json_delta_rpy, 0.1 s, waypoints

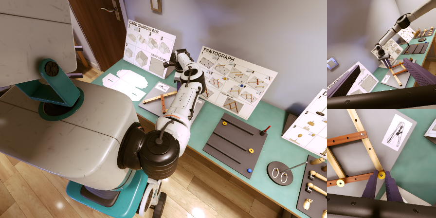R 617 -149 58, 0 0 -100, 100 9 0, 21. L 355 251 393, 49 -85 -19, -85 -42 -32, 128. Base. Camera -57 -305 835, 52 22 -82, 32 -95 -4

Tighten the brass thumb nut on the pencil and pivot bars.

{"right": {"position": {"x": 0.1, "y": -0.1, "z": -0.3}, "rotation": {"roll": 0.1, "pitch": -0.2, "yaw": -0.4}, "grip": 0.24}, "left": {"position": {"x": 0.7, "y": -0.6, "z": -0.3}, "rotation": {"roll": 0.0, "pitch": 0.0, "yaw": 0.1}}}
